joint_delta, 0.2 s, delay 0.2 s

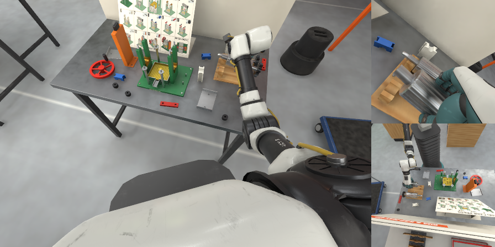R joints 32 20 82 3 -80 25, 582 -419 104, 0 1 -100, 86 -50 -1, 44, tips 18 18 124, 21 77 125, 4 77 126, -12 77 122, -28 76 109. Torso joints 356. Base. Camera 73 -22 637, 44 -12 -89, -25 -97 0

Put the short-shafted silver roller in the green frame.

R505500506496490497485t501543484i499475494m501486495r500493499l500499500 B500500500
